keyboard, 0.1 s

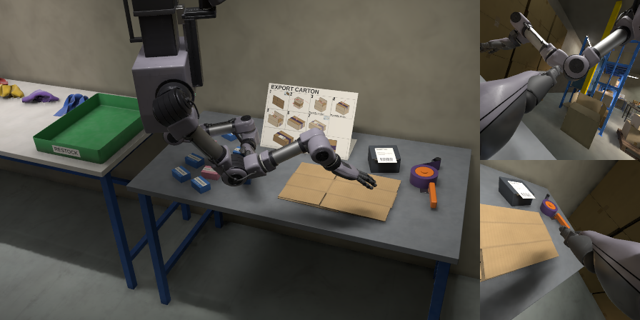R 304 1099 1499, -1 100 0, 98 1 22, 28, tips 55 104 74, 30 141 100, 5 153 102, -20 145 97, -44 120 88. L -95 1108 1692, -61 36 -70, -58 41 71, 29, tips 55 -104 74, 30 -141 100, 5 -154 102, -20 -145 97, -44 -120 88. Base. Camera 2043, -4 54 84, 100 7 0

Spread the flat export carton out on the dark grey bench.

R> a4 f8 w3 q2 x1 L> d20 f12 w4 i2 q1 l2
